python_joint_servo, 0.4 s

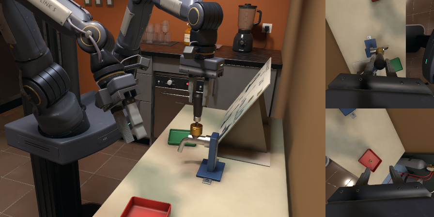R joints 1 -1 -3 121 -48 32 143, 444 -316 206, 53 -15 -84, 73 -42 54, 56. L joints -48 49 -23 66 0 79 114, 494 -57 219, 0 0 -100, -99 13 0, 31. Torso joints 519. Base. Camera 753 -802 491, -42 83 -36, 89 46 3
right.servo_j([0.023, -0.013, -0.048, 2.108, -0.830, 0.556, 2.487])
right.gripper.move(0.056)
left.servo_j([-0.844, 0.849, -0.408, 1.146, -0.001, 1.374, 1.983])
left.gripper.move(0.031)
torso.move(0.519)
base.move(0.000, 0.000, 0.000)

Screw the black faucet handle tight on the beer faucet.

left.servo_j([-0.820, 0.843, -0.361, 1.143, -0.035, 1.377, 1.802])
left.gripper.move(0.022)
